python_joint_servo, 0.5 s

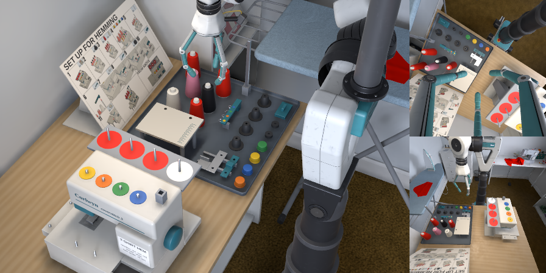R joints 136 49 -126 137 111 -71 -15, 405 -175 1148, 0 0 -100, 0 100 0, 65, tips 0 -37 200, 34 20 200, -34 20 200. Torso joints 473. Base. Camera -170 965 2243, 32 -61 -72, -89 -46 0
arm.servo_j([2.376, 0.854, -2.198, 2.394, 1.944, -1.243, -0.259])
arm.gripper.move(0.065)
arm.move_thumb(0.000, -0.037, 0.200)
arm.move_index(0.034, 0.020, 0.200)
arm.move_middle(-0.034, 0.020, 0.200)
torso.move(0.473)
base.move(0.000, 0.000, 0.000)

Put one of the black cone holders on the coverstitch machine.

arm.servo_j([1.965, 1.123, -2.198, 2.514, 1.447, -1.282, -0.214])
arm.gripper.move(0.034)
arm.move_thumb(0.000, -0.021, 0.199)
arm.move_index(0.019, 0.012, 0.199)
arm.move_middle(-0.019, 0.012, 0.199)
